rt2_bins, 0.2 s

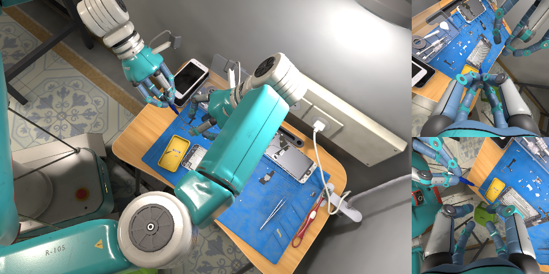R 563 -92 208, -54 17 -82, 38 -82 -42, 35, tips 0 -25 123, 23 0 122, 0 23 123, -23 0 123. L 512 -9 199, 35 -56 -75, 45 -60 66, 4, tips 0 9 123, 8 0 123, 0 -9 123, -10 0 123. Base. Camera 474 -329 785, 15 33 -93, 95 -30 5

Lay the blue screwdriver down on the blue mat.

0 125 134 129 130 138 90 181 128 128 128 128 128 128 128 128 128 128 128 128 128 128 128 128 128 128 255 128 128 128 128 128 128 128 128 128 128 128 128 128 128 128
